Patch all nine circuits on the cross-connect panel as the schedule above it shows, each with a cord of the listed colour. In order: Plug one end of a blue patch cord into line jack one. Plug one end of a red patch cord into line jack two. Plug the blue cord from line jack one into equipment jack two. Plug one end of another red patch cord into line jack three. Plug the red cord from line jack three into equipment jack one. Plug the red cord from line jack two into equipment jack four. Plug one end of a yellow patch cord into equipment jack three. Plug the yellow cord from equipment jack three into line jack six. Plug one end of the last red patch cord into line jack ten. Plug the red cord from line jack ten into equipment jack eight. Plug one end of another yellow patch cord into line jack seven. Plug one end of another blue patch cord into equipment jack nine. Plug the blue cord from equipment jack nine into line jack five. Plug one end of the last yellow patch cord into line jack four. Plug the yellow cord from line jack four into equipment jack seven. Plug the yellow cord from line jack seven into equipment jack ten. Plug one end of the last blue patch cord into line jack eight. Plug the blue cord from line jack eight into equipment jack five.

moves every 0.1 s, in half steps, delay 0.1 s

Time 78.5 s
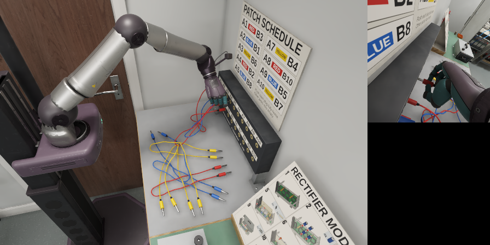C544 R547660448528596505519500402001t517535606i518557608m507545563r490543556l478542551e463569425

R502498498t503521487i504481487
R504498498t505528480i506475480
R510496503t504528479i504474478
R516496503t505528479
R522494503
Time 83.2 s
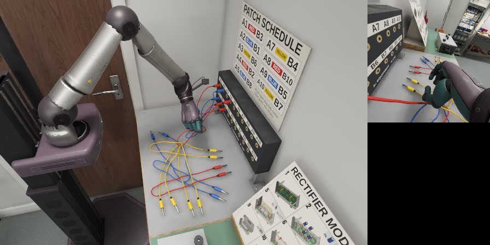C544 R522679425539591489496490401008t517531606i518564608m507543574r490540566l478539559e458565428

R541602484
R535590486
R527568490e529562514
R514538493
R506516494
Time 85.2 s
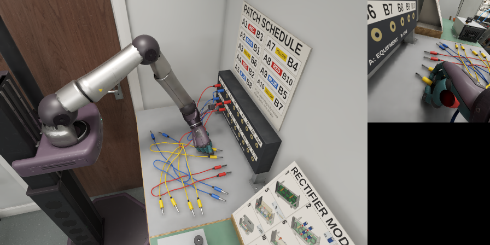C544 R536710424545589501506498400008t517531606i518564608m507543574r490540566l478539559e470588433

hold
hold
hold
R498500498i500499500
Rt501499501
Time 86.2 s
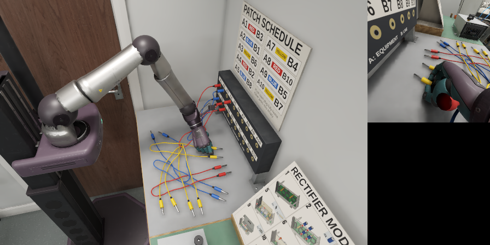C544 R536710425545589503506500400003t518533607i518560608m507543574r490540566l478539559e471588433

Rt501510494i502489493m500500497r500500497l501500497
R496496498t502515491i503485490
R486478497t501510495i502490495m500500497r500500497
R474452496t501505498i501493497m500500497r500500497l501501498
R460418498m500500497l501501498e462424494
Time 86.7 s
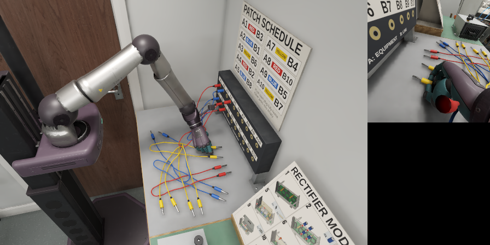C544 R535709425545589503506500400001t517535605i519558607m507543570r490540562l479539556e470587433

R446394497i501493497m500500497r500500497l500500498e449400487
R436376494m500500497l500500498e435386478
R432368492t501508497i502491496m500500497r500501497l500500498e426384468
R434370494t501510496i502490495m500500497l500501498
R440378496t501512495i502488494
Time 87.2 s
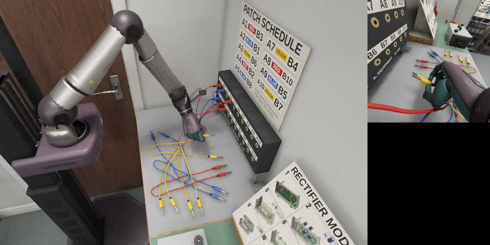C544 R523686424546589503506500400001t518534606i519558608m507543566r490540558l479540553e460567429

R458394504t502513493i502487492m500501498r500501499l500501499
R477408517502498502500t502515492i503486491l500501499
R504420542504494502500t502516491i503484490m500501499r500501499
R526426568506490502500m500501499r499501499
R544432595508488504500t503516491r499501499
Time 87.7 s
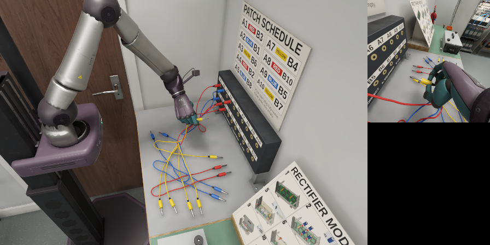C544 R518665428545589505508502400001t516535606i519557608m507545563r490542556l478542551e446552421

R558440608508486504500r500501499
R564450610508484504500
R562464600508486504500
R555486579508488502500
R549508559506492502500
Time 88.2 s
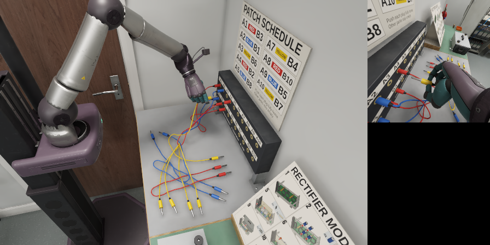C544 R529655450541590514518507402001t516535606i519557608m507545562r490543556l478542551e448553422

R540530536504494500500
R531538520e527538526
R518530505t504514493i502487492
Rt503509496i501491495r499501500
Rt503507497i501493497
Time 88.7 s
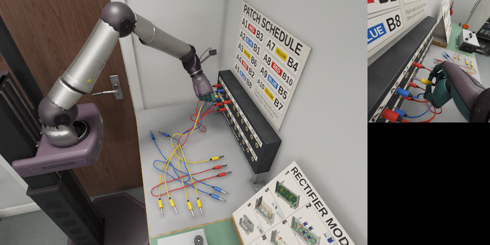C544 R536661457539590517521509403001t517535606i519557608m507545562r490543556l478542551e454561427

R498500496
Ri501493496
hold
R504498498
R514498501500500502500
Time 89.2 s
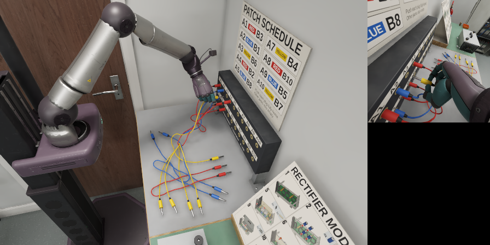C544 R537661457540590517521509403002t518534606i518557608m507545562r489543556l478542551e455561427

R520500501
R520500501
R516498501
R514498501
R516498501
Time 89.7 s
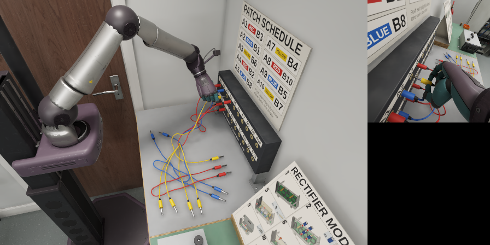C544 R540661458539591516521509403002t518534606i518557608m507545562r489543556l478542551e457563428

R522496503
R520496501
hold
Rt501508496i501492495
Rt502510496i502490495
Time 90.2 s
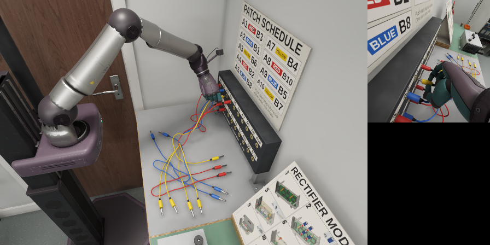C544 R543661459539591516521509403002t517534606i518557608m507545562r489543556l478542551e459566428

Rt502512495i502489494
Rt503513494i503487493
Rt503518490i504483489m500500501
R506498500t505526481i506476480
R510498501t505527480i506475479
R518498501t506528480i507474479
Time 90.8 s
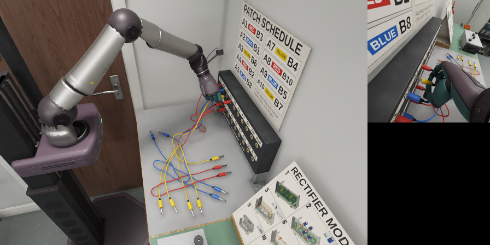C544 R544661459539591517521509403001t517535605i518558608m507545563r489543556l478542551e459566428

R522498501t505528480i507473478m500500499
R524496503
R532492504
R536494506
R538494506
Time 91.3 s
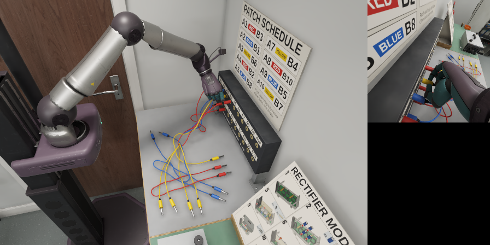C544 R547661460539591516520509402000t516537605i518558608m507545562r489543556l478542551e461568429

R530496504
R522496501
R512498497
R504500494
R500502494
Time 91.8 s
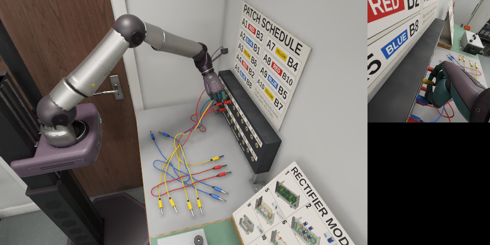C544 R548661460539591516520508402000t515537605i518559609m507545562r489543556l478542551e462571429

R498502492
R498502492
hold
hold
Rt506526481i506473478
R500500494t503514492i503485491
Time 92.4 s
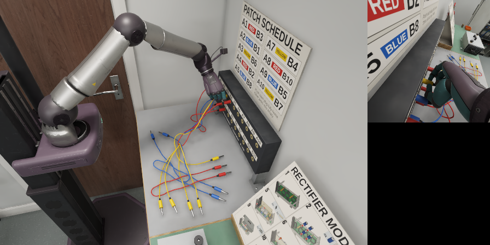C544 R548661460539591516521508403000t515537606i518558608m507545562r489543556l478542551e461569429

R500498496t500499500i500499500
R500496498t499498500i499502500
R500492498t499496500i499505500
R490476495t501495501i499506499m500499503r500498502l500499502
R479460491t502494501i499506499m500498507r500499504l501498503
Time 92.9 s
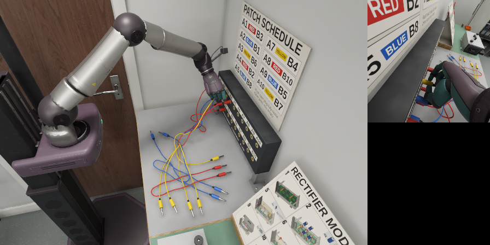C544 R548660460539591516521508403004t515534606i518561608m507545562r489543556l478542551e461569429

R467454478500498500500t502497500m500499508r500498507l501498505
R460460464i500500499m500499507l501499503
R455482439498494500500t501501500i500498500m500500505r500500504e464448472
R453506417496494500500r500500502l500500502
R452536393494492502500r500500502
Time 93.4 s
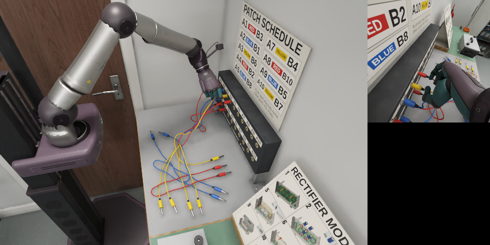C544 R542653454539591517523508403009t517530606i518564608m507543573r490541563l479539556e456560424

R451558377494490502500
R454574369494488502500r500500502l501500502
R454580367494488500500r500499501
R458584369494488500500
R459588371494490500500
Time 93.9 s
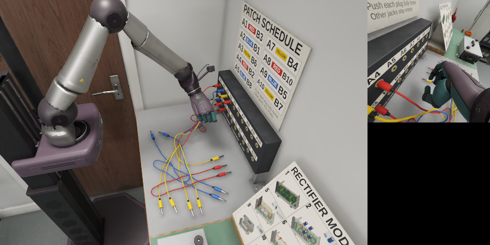C544 R533666428538591515530504405008t517530606i518564608m507543574r490540566l479539559e452554417

R465588384496490502500e524522507
R472586398496492502500
R484578425496494500500
R495572452496496500500
R509574479
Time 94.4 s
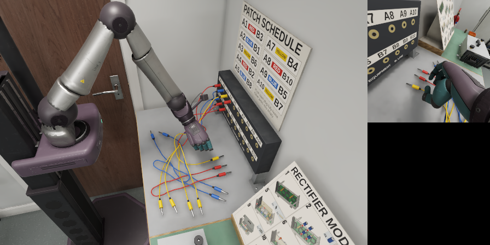C544 R528684407536592515536501407008t517530606i518564608m507543574r490540566l479539559e457558418

R522576497
R526574506
R526564508
R516542505
hold
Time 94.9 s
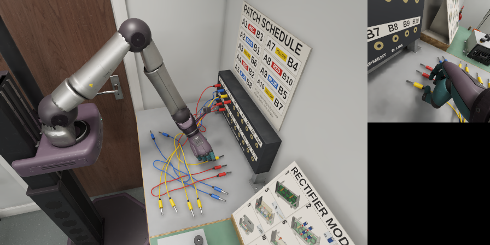C544 R532699407536592514537500407008t517530606i518564608m507543574r490540566l479539559e466571422

R500506500
hold
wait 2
R506510500
R512522503
R516532505
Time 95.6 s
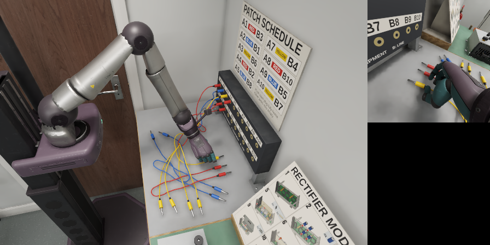C544 R533701407536592514537500407008t517530606i518564608m507543574r490540566l479539559e468574423

R516534505
R512532503
R510528503
R504524500
R502516500
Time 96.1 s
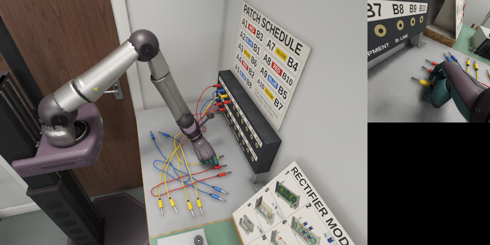C544 R536708408536592514537500407008t517530606i518564608m507543574r490540566l479539559e471581424

R498510498
hold
hold
hold
hold
Rt500505500i501495500
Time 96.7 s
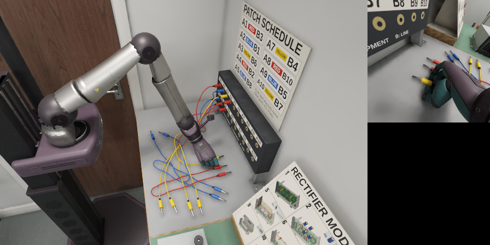C544 R537711409536592514537500407008t518531606i518564608m507543574r490540566l479539559e472583425

hold
Ri501495500
Rt499500500i500499500
Rt500504497i501494497m500500499r500500499l500500499
Rt501510494i502489493m500500497r500500497l500500497
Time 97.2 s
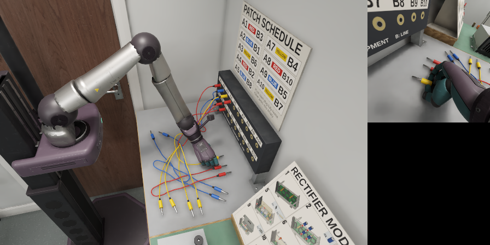C544 R537710409536592514537500407003t518533606i518560608m507543574r490540566l479539559e472583425

Rt502515491i503485490
Rt501510495i501490494m500500497r500500497l501501497
R494488496t501505498i501495498m500500497r500500497l501501498
R486468493t501504498m500500497l501501498
R477440489m500500497r500500497l500500498
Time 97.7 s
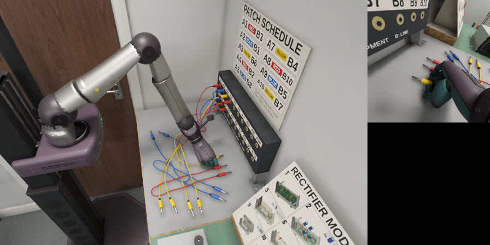C544 R536710408536592514537500407001t518534605i519558607m507543569r490540561l479540555e472582425

R465412486m500500497l500500498
R455390481m500500497r500501497l500500498
R449376479
R451378481t500507497i501493497m500501498r500501498l500501498
R459390490502502500500t500508496i501492496r500501499
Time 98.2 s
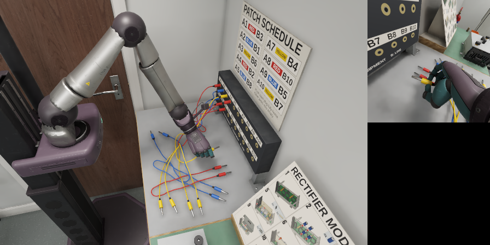C544 R529690405537592514537500407002t518534606i519558607m507543565r490541558l479540552e463566420

R464412504500506502500t501510495i502490495m500501498
R469436520500510502500t502512494i502489494r500501499
R469462542500514504500t502513493i502488493r500501499
R470482560500518504500i500489493r500501499
R480498569500520504500t501508496i499493496m500501500r499501499l500501500e498510530
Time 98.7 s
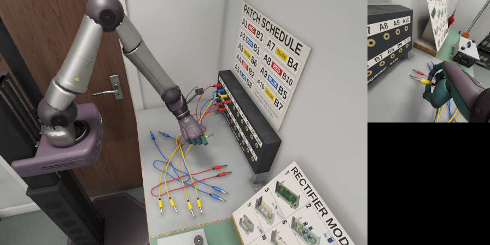C544 R521675409536592512531500405001t518535605i520557607m507545562r490542556l478541551e450552415

R496510566500516504500t501505498i500496498r499501499
R525520552500512504500
R556524539
R582524529500504502500i501493497
R599520524500502500500t500507497
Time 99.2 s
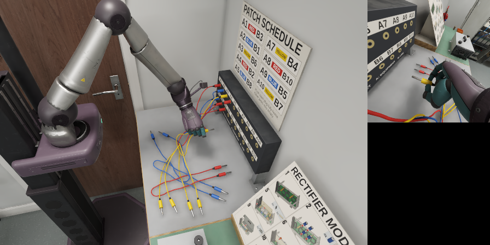C544 R525678421535593508522500402003t518534606i518558607m507546562r489543555l478542551e453556420

R597514520
R583510515
R558506507
R530502504
hold
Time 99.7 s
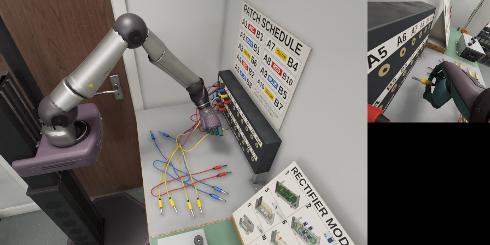C544 R542681425535594508521500402002t517534606i518558607m507546563r489543555l478542551e464567421

R502498498
hold
hold
R510500501500506498500
R520500503500514498500
R522500503
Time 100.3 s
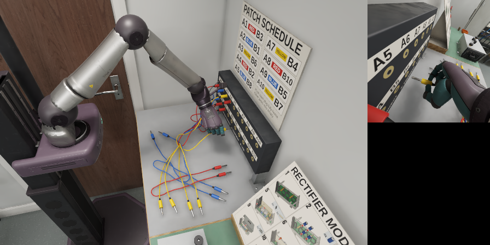C544 R544681425535593508520500402002t517534606i518558607m507546563r489543555l478542551e465568421

R520498501
R514498499t502508496
R514496501
R518498503
R522498503
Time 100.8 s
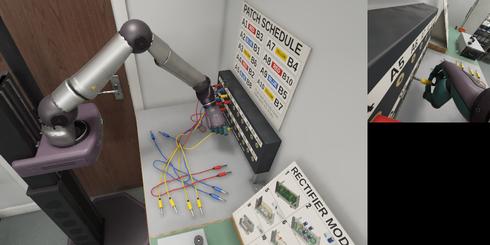C544 R548681426536593506515500401002t518534606i518558607m507546563r489543555l478542551e467571421

R518498501
hold
Rt502509496i502491496
Rt502511495i502490495
Rt502512494i502488494
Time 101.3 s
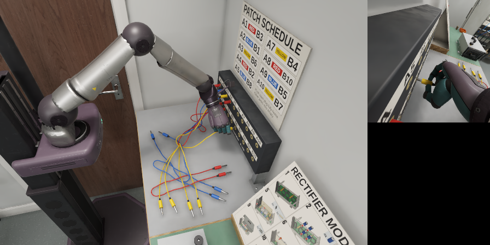C544 R551681426536593506515500401002t517535606i518558607m507546563r489543555l478542551e468573421

Rt503514493i502487493
Rt503516492i503486492
R500498498t504523485i505479485m500499501r500500501l501499501
R504498500t505527480i505475480
R508498500t505528479i506474480
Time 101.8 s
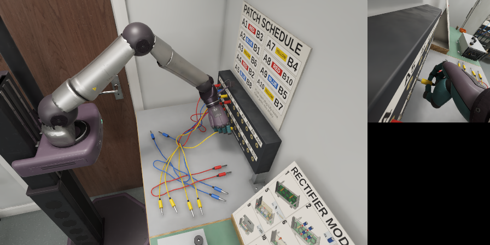C544 R551681427536593506515500401001t517535606i519557607m507545563r489543556l478542551e468573421

R516498501t505529479m500500499r500500499
R522496501t505528479l500500499
R528496504e510518507
R532494506
R532494506
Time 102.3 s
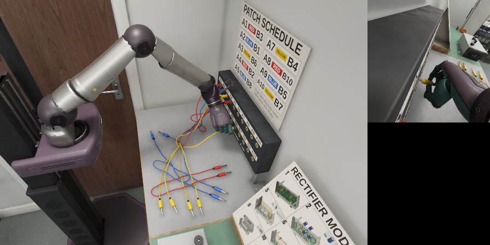C544 R553681427536593505515500401000t516536606i518558608m507545562r490543556l478542551e470575421

R528494506
Rt506527480i507473479r500501500
R518494501502500494500
R506498498503500488500
R498498496503500484500
